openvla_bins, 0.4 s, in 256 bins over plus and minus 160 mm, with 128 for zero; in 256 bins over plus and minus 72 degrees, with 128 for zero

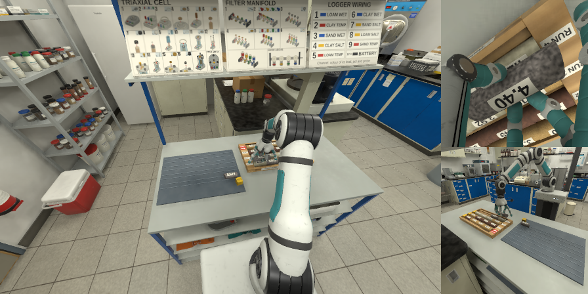R 270 65 973, -1 70 71, -16 -70 69, 32, tips 0 -27 146, 89 -29 145, 12 19 146, -13 18 145, -89 -29 145. Base. Camera 1664, 0 -73 -68

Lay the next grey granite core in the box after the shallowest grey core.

135 126 130 128 128 128 27 128 128 128 128 128 128 129 128 128 127 128 129 128 128 128 128 128 128
